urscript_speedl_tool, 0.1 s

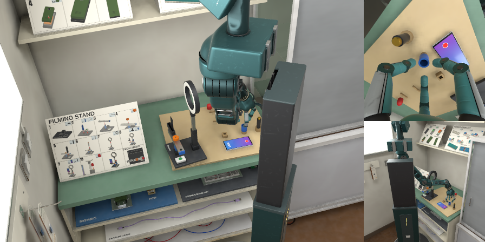R 216 1284 1531, 0 100 0, -83 0 -55, 42, tips 0 -30 152, 25 15 152, -25 15 152. Base. Camera 1375, -4 64 77, 100 7 0

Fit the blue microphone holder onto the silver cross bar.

speedl(in_tool([-0.002, -0.001, 0.041, 0.00, 0.00, 0.00]), a=5)
rq_move(182)
set_thumb([0.000, 0.000, 0.000])
set_index([0.000, 0.000, 0.000])
set_middle([0.000, 0.000, 0.000])
set_base([0.000, 0.000, 0.00])
